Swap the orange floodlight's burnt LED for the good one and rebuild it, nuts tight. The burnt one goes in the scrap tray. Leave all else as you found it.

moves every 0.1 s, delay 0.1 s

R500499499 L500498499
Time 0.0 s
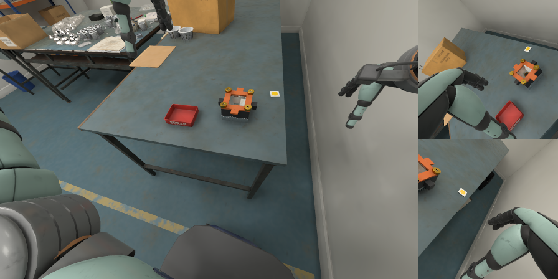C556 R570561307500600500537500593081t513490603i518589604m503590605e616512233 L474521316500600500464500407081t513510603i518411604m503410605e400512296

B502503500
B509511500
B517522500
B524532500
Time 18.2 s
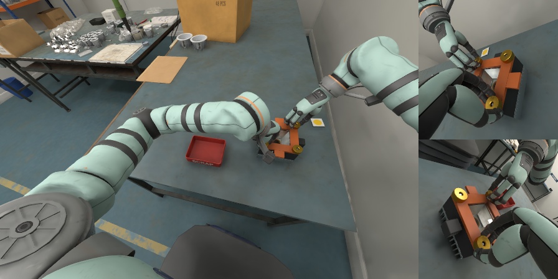C556 R562595324499600500404499471020t513523604i518556605m503555605e598557263 L533595307500600501424500435020t513477604i518444605m503444605e448573316

R499495499499537499500t499499500i500502500m500502500 L499495499499537501500t500501500i500498500m500498500
R500495498500554499500t499499500i500502500m500503500 L499495499500553500500t500501500i500498500m500498500
R500496498501558500500t500499500i500503500m500503500 L499496498500558499500t500502500i500498500m500497500e492511495
R499497499501558500500t500494500i500506500m500507500 L499497499499558499500t499506500i500494500m500494500e505508497
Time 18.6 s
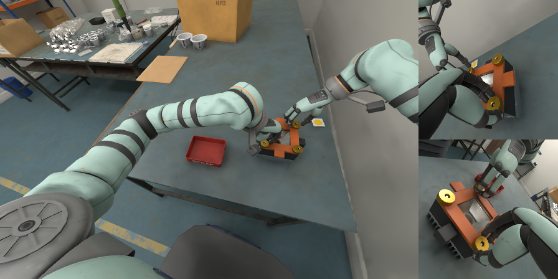C556 R562594324501600499402501518024t512521604i518558605m503557605e607559254 L533594307499600500403499476024t514478604i518441605m503442605e443575315

R499499499500559500500 L499498500499558499500t499506500i500496500m500495500
R499499499501554501500 L499498500500554499500t499505500
R499497500501545501500 L500498500500546499500e527492501
R499499500501535501500t500508500i499493500m500494500 L500500499500536500500t500493500i500505500m500506500
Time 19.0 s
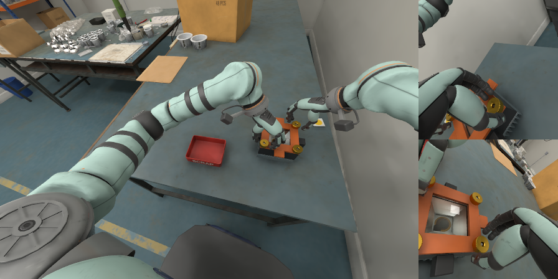C556 R562594324501600499457501590036t512516604i518564605m503564605e616553244 L533594307500600500424500565035t513484604i518437605m503436605e451574315

R499502499501527500500t500512500i499488500m500488500 L499502499500526500500t500489500i500510500m500512500
R499502499500517500500t500509500i500491500m500491500 L499502499501516500500i500511500
R499500500500508500500t501505499i500497499m500499499 L499500499501507500500t500497500i499500500m500499500
Rt502512496i500495497m500500498 Lt501491497i499501499m500497499
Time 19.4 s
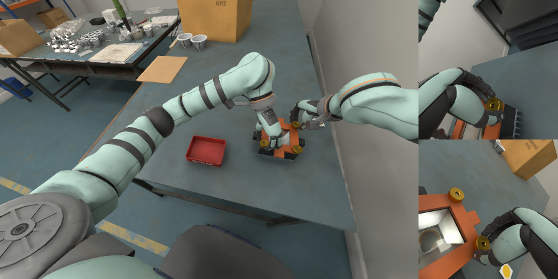C556 R562595324500600500490500600022t512521605i518556606m503555606e615552246 L533595307500600500451500587021t513479605i518445605m503445606e456572315

Rt503520493i499490496m500497498 Lt501483494i499506497m501500498
R499499499500486500500 L500500499500486500500t501482494i500508497m501503498
R499499499499462500500t504519494i499489497m500495499e503511493 L500499499500462500500t501482494i500512497m500506498
R500498499500447500500i500488497 L499499499500447500500e469516496
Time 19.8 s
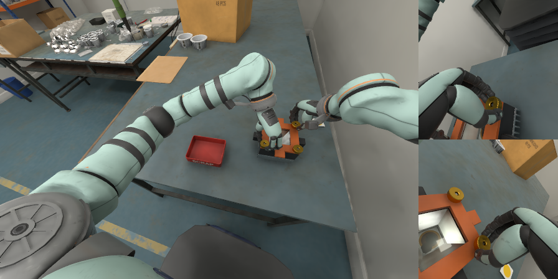C556 R562595324501600499475501597020t512524604i517557605m503556604e616554244 L533595307500600500437500578020t513476604i518444604m504443604e451574315

R500498499500442501500t503517495 L500499499500442500500
R499499499500441500500i500487496 L500499499500441500500e480504499
R499499499501441500500 L500499500500442499500t502483495
R499499499500441501500 L500499500500442499500e503494503
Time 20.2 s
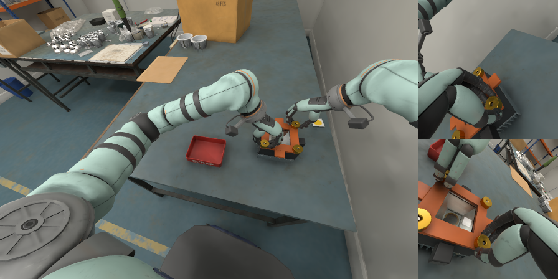C556 R563595324501600499415501552020t513525604i518557605m503556605e613558248 L533595307499600500401499512019t513476604i518444605m503443604e442577314

R499499498500441500500 L499499500500442500500
R499498498501455500500t501509498i500494499m500498499 L500499500500455499500t500491498i499506499m500502500
R499498498500479499500t500501500i500501500m500501500 L500499500501479499500t499500500i500501500m501500500
Rt500499500 L499499500500495500500t500501500i500499500m500499500
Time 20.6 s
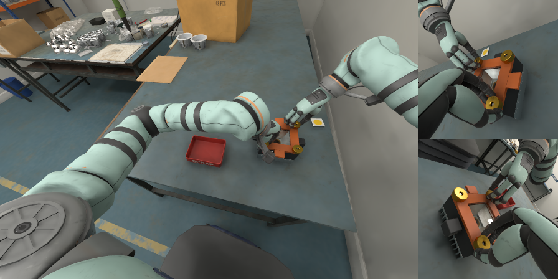C556 R562595324499600500404499471021t513523604i518557605m503556604e598556263 L533595307500600500424500435020t513477604i518444605m503444604e448571316

Rt500499500i500502500m500502500 L499499500i500498500m500498500
R499499499t500499499i500502500m500503500 Lt500501500i500497500m499497500
Rt500498499i500503500m500503500 Lt500502500i500497500m500496500
Rt500493500i500505500m500505500 Lt499507500i500494500m500495500
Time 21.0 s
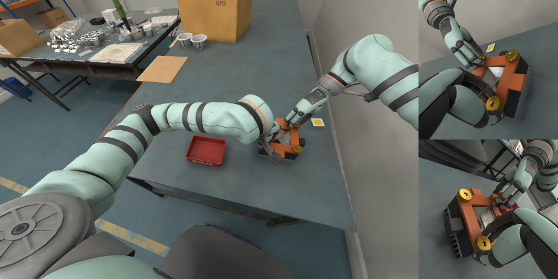C556 R562595324500600500405500469026t512521604i518559605m503559605e598556263 L533595307500600500425500433025t514479604i519441605m503441604e448571316

Rt500492500m500505500 Lt499507500i499496500
Rt501495500 Li499497500m500497501
R500498498500503500500t501498500 L500498498500503500500t500502500
R500496498500522500500 L499497498500522500500i500499500
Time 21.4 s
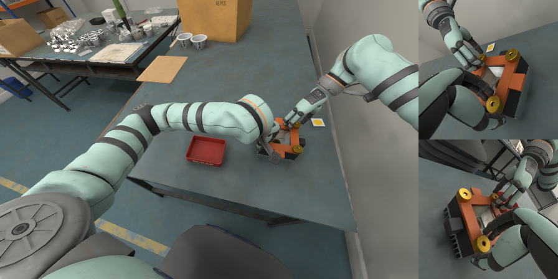C556 R562595324500600500405500469037t512515604i518564605m503563605e598556263 L533595307500600500425500433035t513485604i518437605m503437605e448571316

R499495499500545500500 L499495499500545501500e481514495
R500496498500556500500 L499495499500556500500e486513495
R500497498501559500500 L499497499500558499500e497509497
R500498499501559500500 L500498500500558499500
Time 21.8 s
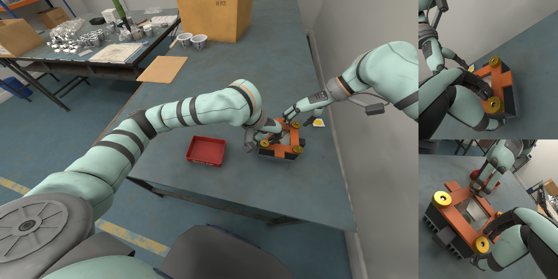C556 R563594324501600499407502537037t513514604i518564605m503564605e612557249 L533594307499600500400499496037t513485604i518436605m503436605e442575315

R499499500501557501500 L500498500500557499500
R498498499501550501500 L499498500500551499500e527494500
R499498499501542501500t500502500i500499500m501499500e500493501 L499499499501542500500t500498500i500502500m501502500
R499500499501532501500t500508500i500493500m501493500 L499500498501532500500t500492500i500508500m501508500
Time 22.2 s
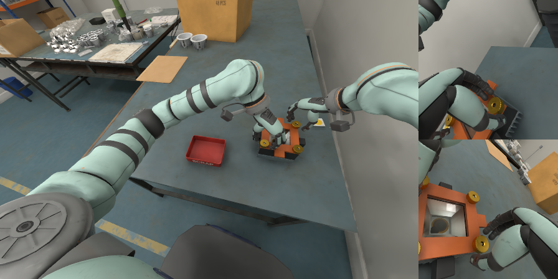C556 R562594324500600500462501593037t513514604i518564605m503564605e616551244 L533594307500600500428500569037t513485604i518436605m503436605e452573315

R499502500500523500500t500512500i500489500m501489500 L499503499500523500500t500488500i500512500m500512500
R499501500500513500500i500489500m500489500 L499502500500513500500t500498500i500501500m500501500
R499500499500505500500t500503500i500498500m500499500 Lt500492498i500504499m500501499
Rt501510497i500496498m500501499 Lt501486496i499507497m500502498
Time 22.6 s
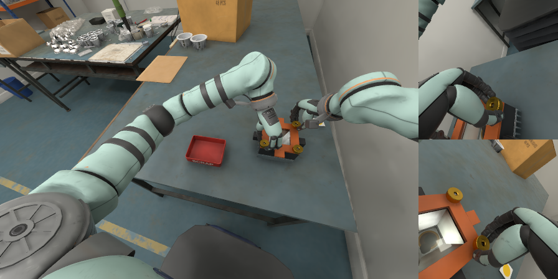C556 R562595324500600500490500600022t513522605i518556606m504555605e615550246 L533595307500600500451500587022t513479605i518444606m503444606e456571315

R499499499500497500500t502517494i499490496m500498498 L500499499500497500500t502481494i499511497m500506498
R499499499500477500500t502518494m500496498 L500498498500477500500t501488497i500506498m500503499
R499499499499454500500t502518494i499487496m500494498 L500498498501454501500t501486496i500508498m500505499
R500499499500444500500 L499498499500444500500t501487496m500504499e469513496
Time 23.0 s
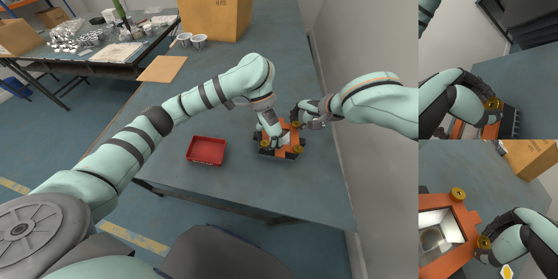C556 R562595324500600499467501594020t513524604i517557605m503556604e616552244 L533595307499600500431499573020t513477604i518445605m503444605e449573315

R500499499501442501500t501517495 L499498499500442499500t502485496i499509498m500505499
R500498499501441500500 L500499499500442499500t502483495i499510497e484501499
R500499499500441500500 L500499499500442500500i499511497m501506498
R499499499500441500500 L500498500500442500500t502481494i499513496m501507498e510491504
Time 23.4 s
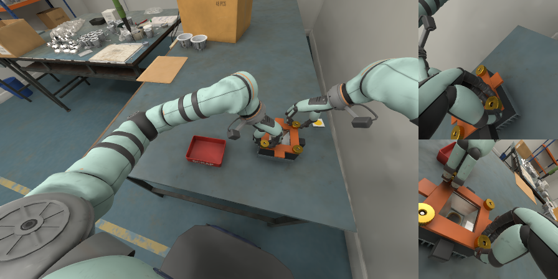C556 R563595324501600500406501534020t513525604i517557605m503556604e609557253 L533595307499600500400499492019t512476604i518444605m503443605e442574315

R499499499500444500500t501514496i500489497m501496499 L500499500500444499500t502485496i499510497m501506498
R499498499500464500500t501505499i500496500m500498500 L500498500500464499500t501494498i500504499m500502499
R499498498500490500500t501500500i500501500m500501500 L499498500500490500500t500501500i500499500m499499500
R499497498500521499500t500499500i500502500 L499497499500520501500i500498500m499498500
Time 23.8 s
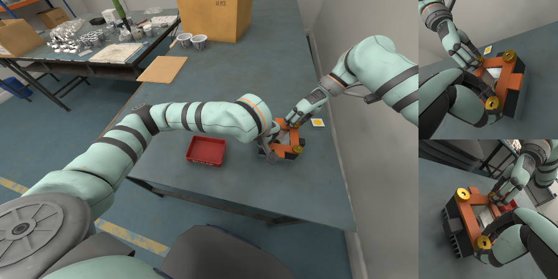C556 R562595324499600500405499470021t513523604i517557605m503556605e598555263 L533595307500600500425500434020t513477604i519444605m504444605e448570316

R499495498500546499500t500499500i500503500m500502500 L499495499500545501500t500501500i500498500m500498500
R499495498500557499500t500499500i500503500m500503500 L499495499500556500500t499502500i500498500m500497500e484513495
R500496499501559500500t501495500i500505500m500506500 L499496499499559499500t499505500i500495500m500495500e495511495
R500497499501559500500t501494500m500506500 L499498500499559499500t500507500i499494500m500495500e508505498
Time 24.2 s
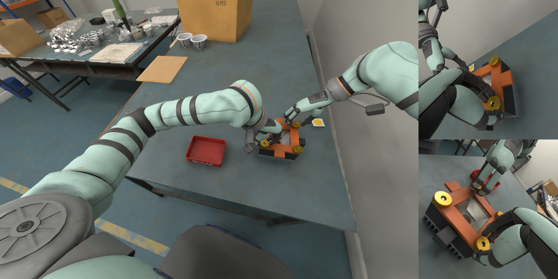C556 R562594324501600499407501536026t512521604i517560605m503559605e613555249 L533594307498600501400498495025t513479604i519441605m503441605e442574315

R499498499501558500500t500494500 L499498500499557499500i499496500
R498498499501550501500 L499498500500550499500
R498498499501542501500t500503500i500498500m500499501e500493501 L500498500500542499500t500497500i500502500m501502500
R499500500501532501500t500510500i500492500m500492500 L500501499500532500500t500490500i500508500m500508500
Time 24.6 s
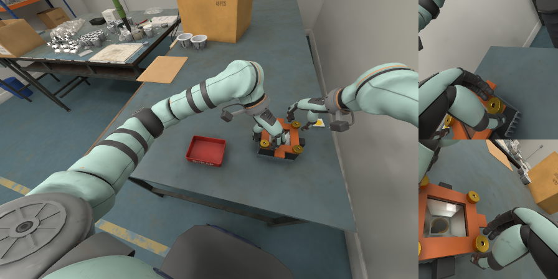C556 R563594324501600499462501593036t513515604i517564605m503564605e617549244 L533594307500600500428500569036t513485604i518436605m503436605e451572316

R499502500501523501500t500511500i500489500m500489500 L499502499500523500500t500489500i500512500m500512500
R499501499500513500500t500501500i500498500m500499500 L499501499500513500500t500498500i500502500m500501500
R499500499500505500500t501506498i500497499m501500499 Lt501493498i500503499m500500499
Rt502514496i500492498m501499499 Lt501485495i500506497m501501498
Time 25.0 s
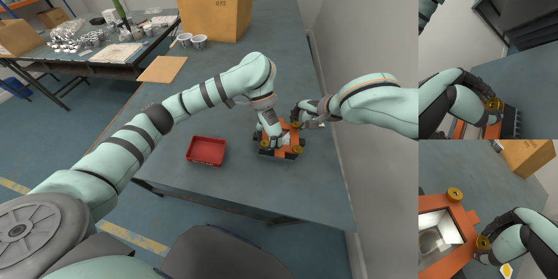C556 R562595324500600500490500600023t512522605i518558606m503556605e616548246 L533595307500600499451501587022t513478605i518444606m503444606e455570316

R499499499500497500500t502519493i500488496m501495498 L500499499501497500500t501483495i500509497m500504498
R499498498500477500500 L500499499501477500500t501484495e486511498
R499498498499454500500t502519494i499487496m500495499 L500499499500454500500t501484495i499509498m500504499
R500498499500444500500t502517495 L500498499500444500500t501483495i499511497m500506499
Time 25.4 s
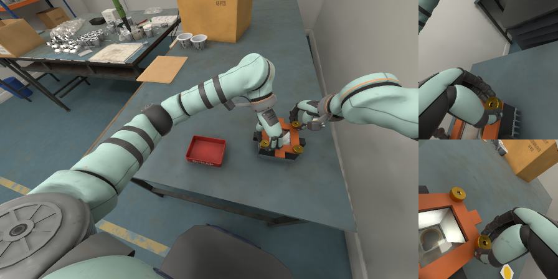C556 R562595324500600500476500597020t513525603i518557605m504557604e616549245 L533595307500600500439499579020t513476604i518444604m503443604e453572315

R500498500501442500500 L500499499500441500500e474506498
R500498499501441500500 L500499499500441499500t501482494m500507498
R499498499500441501500 L500499500500442499500i499512497e496496501
R499498499500441500500 L500499500500442500500
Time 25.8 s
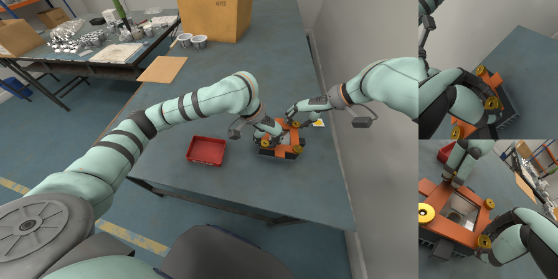C556 R563595324500600500406501534019t513525604i518557605m503557605e609556253 L533595307499600500400499492019t513475604i518444605m503443605e441573315

R499498499500444500500t501514496i499489497m500496498 L499499500500445500500t501486496i499509498m501505499
R499498499500464500500t501505498i500496499m500498499 L499498500500464499500t500494499i499503499m500502500
R498498498500490499500t500499500i500501500m500501500 L499498500500490499500t500501500i500499500m500499500
R498496498500521498500i500502500m500502500 L499497499500520500500t500501500m500499500e489511497
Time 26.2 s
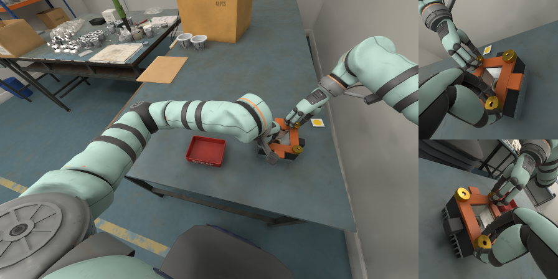C556 R563595324499600500405499470021t513524604i518557605m503556604e598555263 L533595307500600500425500434021t513477604i518444605m503443605e447568317

R499494498500546499500t500499500i500503500m500503500 L499495499500545501500t500501500i500498500m500498500
R499495498500556500500t500499500i500503500m500503500 L499495499499557500500t500502500i500498500m500497500
R499497499500558500500t501495500i500505500m500505501 L499496499499559499500t500506500i500495500m500495500e495510496
R499498499501559500500t500493500m500505501 L499497500499559499500t500507500i500494500m500495500e509508497
